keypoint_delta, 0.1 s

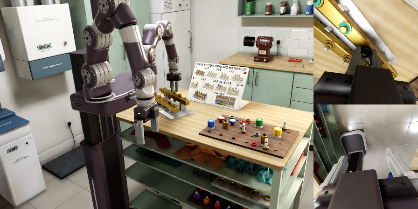R -63 490 931, 0 100 0, -49 0 -87, 94. L 89 632 1861, 0 100 1, 92 0 -39, 24. Base. Camera 759, -2 37 93, 100 6 0

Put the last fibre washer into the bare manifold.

R500500500500500500500500500 L500504500477501510521501491 B500500500
